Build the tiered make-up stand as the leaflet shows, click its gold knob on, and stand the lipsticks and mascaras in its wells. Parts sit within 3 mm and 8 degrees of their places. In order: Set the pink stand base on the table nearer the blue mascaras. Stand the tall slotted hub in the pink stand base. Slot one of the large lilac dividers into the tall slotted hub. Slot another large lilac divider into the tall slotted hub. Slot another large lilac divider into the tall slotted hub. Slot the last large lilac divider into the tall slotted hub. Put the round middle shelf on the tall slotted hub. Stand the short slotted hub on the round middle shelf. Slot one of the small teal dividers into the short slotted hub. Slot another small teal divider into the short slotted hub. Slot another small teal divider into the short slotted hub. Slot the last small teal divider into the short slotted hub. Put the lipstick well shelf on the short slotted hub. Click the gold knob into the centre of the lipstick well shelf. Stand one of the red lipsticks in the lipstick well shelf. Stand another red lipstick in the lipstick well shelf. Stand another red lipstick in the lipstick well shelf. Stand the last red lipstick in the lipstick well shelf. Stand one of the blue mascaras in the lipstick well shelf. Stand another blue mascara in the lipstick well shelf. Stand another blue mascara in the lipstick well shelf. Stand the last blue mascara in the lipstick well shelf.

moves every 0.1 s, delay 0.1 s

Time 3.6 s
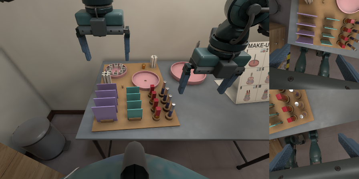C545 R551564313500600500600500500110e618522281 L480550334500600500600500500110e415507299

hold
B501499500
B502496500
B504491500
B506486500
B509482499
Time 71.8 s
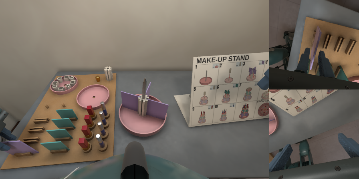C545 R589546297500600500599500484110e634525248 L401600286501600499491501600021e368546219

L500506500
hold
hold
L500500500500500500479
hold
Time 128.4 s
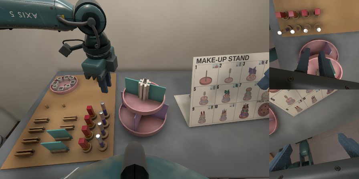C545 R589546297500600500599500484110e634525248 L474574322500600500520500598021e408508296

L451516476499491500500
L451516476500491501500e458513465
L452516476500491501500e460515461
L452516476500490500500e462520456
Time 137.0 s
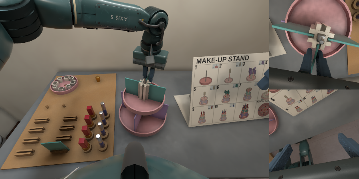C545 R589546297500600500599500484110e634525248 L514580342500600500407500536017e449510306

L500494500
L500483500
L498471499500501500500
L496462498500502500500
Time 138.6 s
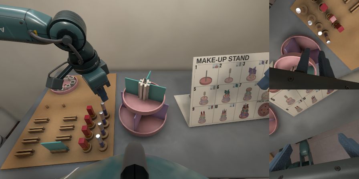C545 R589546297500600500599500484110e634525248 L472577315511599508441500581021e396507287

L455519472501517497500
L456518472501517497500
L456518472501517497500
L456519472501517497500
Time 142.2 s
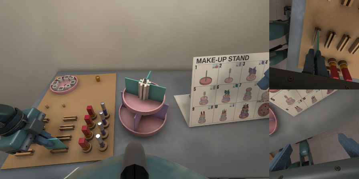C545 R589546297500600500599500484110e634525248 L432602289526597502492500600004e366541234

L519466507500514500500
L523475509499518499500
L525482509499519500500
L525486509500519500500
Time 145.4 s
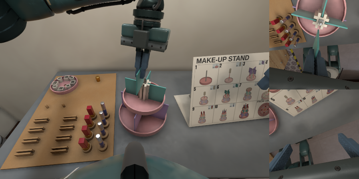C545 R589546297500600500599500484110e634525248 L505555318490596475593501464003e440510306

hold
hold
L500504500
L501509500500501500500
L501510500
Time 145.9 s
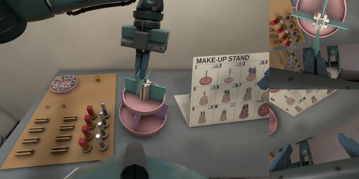C545 R589546297500600500599500484110e634525248 L505557318490596475593501464003e440511307

L500509500e500501501
L500511500e499502501
L500514501e499506502
L501522502e499510503
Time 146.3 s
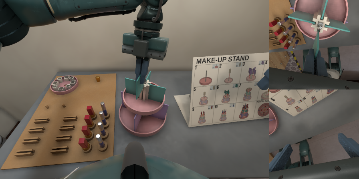C545 R589546297500600500599500484110e634525248 L505561318490596475593501463003e440512307

L501528502
L500527501
L500522501
L500519500
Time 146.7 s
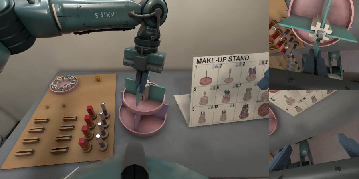C545 R589546297500600500599500484110e634525248 L505572319490596475593501463003e440517309

L500516500
L500512500
L500508500
L500504500
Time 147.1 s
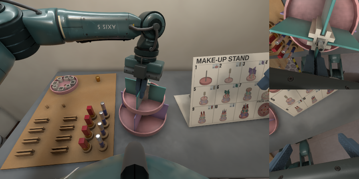C545 R589546297500600500599500484110e634525248 L505578319490596475593500463003e439521310

hold
hold
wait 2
L500500500500500500518
hold
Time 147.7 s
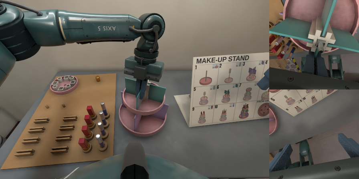C545 R589546297500600500599500484110e634525248 L505579319490596475593501463005e439521310

hold
hold
L500494500
L500484500
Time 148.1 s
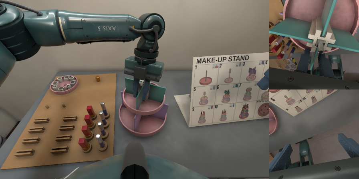C545 R589546297500600500599500484110e634525248 L505579319490596475593501463021e439521310

L498474501500499500500
L495469503500497500500
L487477506501492500503
L477492510502487499500e475492495
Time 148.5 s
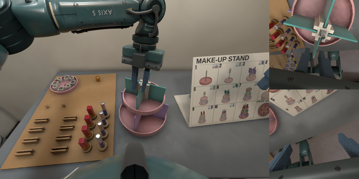C545 R589546297500600500599500484110e634525248 L504568320491596475594500466022e438517309

L469506513502483499500
L467511515502481499500
L466513516502481500503
L465513516502481500500
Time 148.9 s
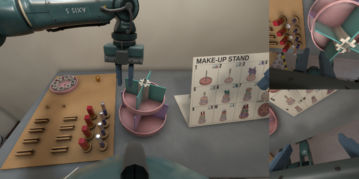C545 R589546297500600500599500484110e634525248 L491570325498597477600500491027e426516306

L465513516503481500500
L466513516503480500500
L466513517502480501505e475503489
L465513516502481501500
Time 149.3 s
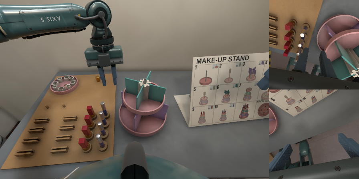C545 R589546297500600500599500484110e634525248 L476576332504598481598500520031e412519302

L465513517503481501500
L465513516503481501500
L464513516502481501504
L465512516502481501500
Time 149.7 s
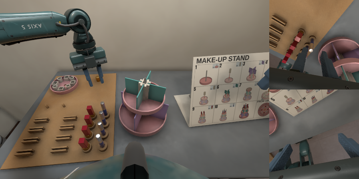C545 R589546297500600500599500484110e634525248 L463580338507599485590500543032e402521297

L465513516502481502500
L464513517502480502500
L465513517502481502504e488504491
L465513516502481502500e490502492
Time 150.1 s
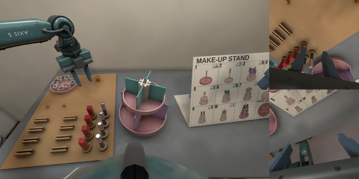C545 R589546297500600500599500484110e634525248 L446586346508599491572500570040e395524293

L464512516502481502500
L464512516502480503500
L465513516502481503504
L464513516502481503500
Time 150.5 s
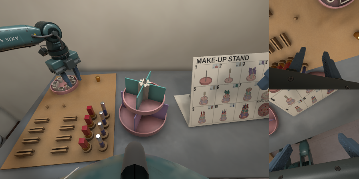C545 R589546297500600500599500484110e634525248 L431592353507600496549501587044e392526290

L463513516501481502500
L465513515501481502500
L464513516501481503504
L464513516501481503500
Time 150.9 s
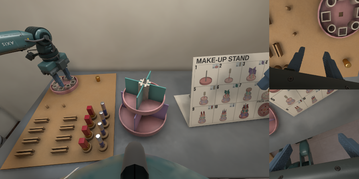C545 R589546297500600500599500484110e634525248 L415598359504600499523500597048e390529290

L465512515501481503500
L467512514500482503500
L474513511500486502500
L485516507500492501500
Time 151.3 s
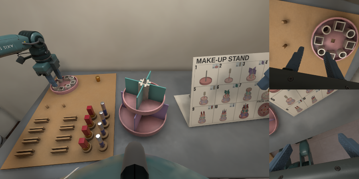C545 R589546297500600500599500484110e634525248 L401603366500600499496501600048e392533292

L494513503501497501503
hold
hold
L500500500500500500500
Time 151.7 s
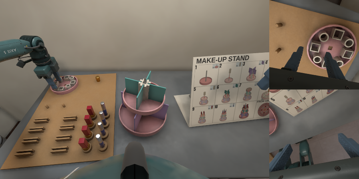C545 R589546297500600500599500484110e634525248 L398607367499600500491500600051e394536293

hold
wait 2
L501509499
L502518499499500500500
L501526500
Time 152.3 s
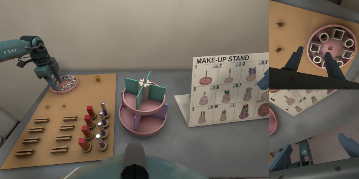C545 R589546297500600500599500484110e634525248 L398608367500600500491500600051e394536294

L500527500e506510505
L500523500
L501516500
L500508500
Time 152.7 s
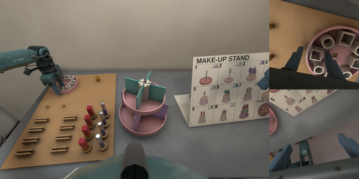C545 R589546297500600500599500484110e634525248 L399618366499600499491501600051e396541295

hold
L500500500
L500500500500500500460
L500500500500500500460
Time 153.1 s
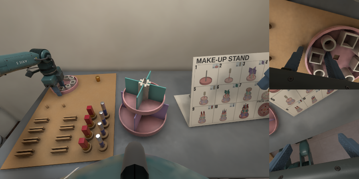C545 R589546297500600500599500484110e634525248 L399621366500600499491501600051e397542296

L500500500500500500460
L500500500500500500460
hold
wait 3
L500490500
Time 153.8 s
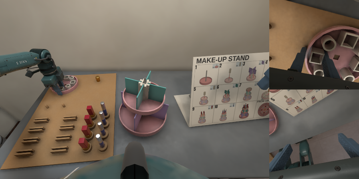C545 R589546297500600500599500484110e634525248 L399621366500600499491501600037e397542296

L501479500
L503468499
L507462497500501500500
L513460494500502500500
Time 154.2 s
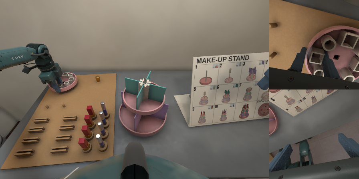C545 R589546297500600500599500484110e634525248 L399613366500600499491501600037e395538294

L519461491500503500500
L527465487500504500500
L534469484500504500500
L540474482500505500500
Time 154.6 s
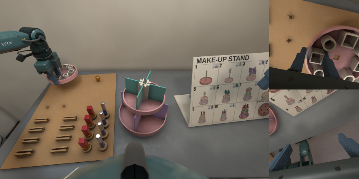C545 R589546297500600500599500484110e634525248 L407597362499600499495501600037e391529291

L544477480500505499500e500484497
L545479479500506499500e502484498
L546480479500506500500
L546480479500506500500
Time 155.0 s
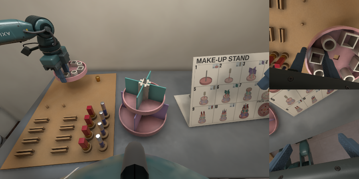C545 R589546297500600500599500484110e634525248 L425587354499600499503501600037e391522288

L546480479500505500500
L545480479500505499500
L546479479499506499500
L546479479499506500500e518483508
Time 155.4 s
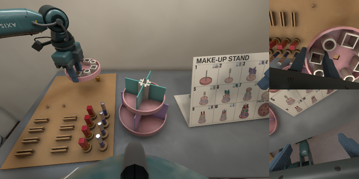C545 R589546297500600500599500484110e634525248 L445579345499600500511500599037e394517290

L546479479500506500500
L545480479501506500500
L546480479500506499500
L546480479500506499500
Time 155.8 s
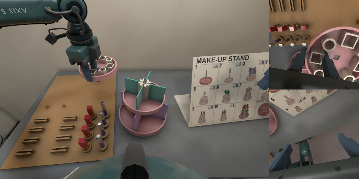C545 R589546297500600500599500484110e634525248 L462571338499600499519501598037e403511294

L545479479500505500500
L545479479500505500500e532482507
L546480479500506500500e534482506
L545480480500506499500e534485504
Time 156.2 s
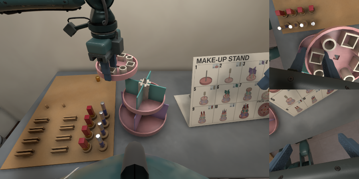C545 R589546297500600500599499484110e634525248 L484561327499600499528501596037e415504298

L542483480500505499500
L534495484500504499500
L525508488500503500500
L514515494500502500500
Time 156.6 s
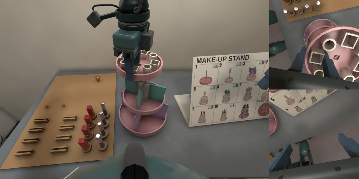C545 R589546297500600500599500484110e634525248 L500555320499600499534501594037e429499300

L505515498
L501510500
hold
hold
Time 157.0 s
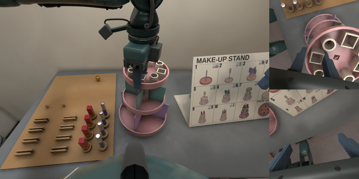C545 R589546297500600500599500484110e634525248 L505561318499600499537501593037e432501301

hold
hold
L500503500
L500507500
L500510500
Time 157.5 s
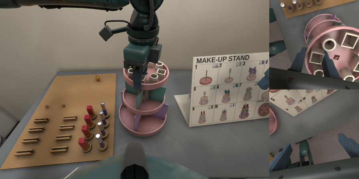C545 R589546297500600500599500484110e634525248 L505562318499600499537501593037e432502302

L500510500
L500511500
L500511500
L500509500
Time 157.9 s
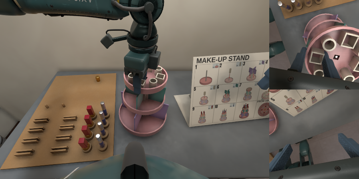C545 R589546297500600500599500484110e634525248 L505566318499600499537501593037e432504303

L500507500
L500506500
L500505500
hold
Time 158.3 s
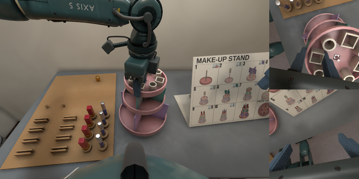C545 R589546297500600500599500484110e634525248 L505570318499600499537501593037e432505303

hold
hold
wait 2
L500501500500500500514
hold
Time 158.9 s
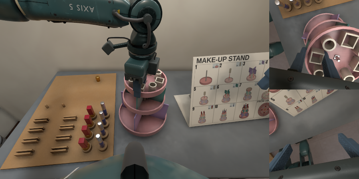C545 R589546297500600500599500484110e634525248 L505570318499600500537501593038e432505303

hold
hold
L500494500
L500484500
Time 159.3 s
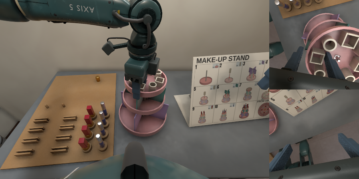C545 R589546297500600500599500484110e634525248 L505570318499600500537501593051e432506304

L499473502e499486493
L496464505500501500500
L489468512501504501500
L480484523501508503500
